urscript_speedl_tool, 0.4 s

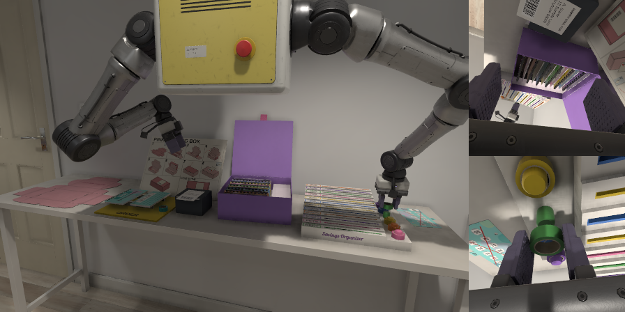R 561 365 941, 6 98 20, -96 0 29, 35. L -222 180 1065, 39 92 -1, 3 0 100, 94. Base. Camera 1253, 0 20 98, 100 0 0

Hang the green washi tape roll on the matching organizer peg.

speedl(in_tool([0.004, 0.000, 0.021, 0.00, 0.00, 0.00]), a=5) # right
rq_move(176) # right
speedl(in_tool([0.000, 0.000, 0.000, 0.00, 0.00, 0.00]), a=5) # left
rq_move(1) # left
set_base([0.000, 0.000, 0.000])
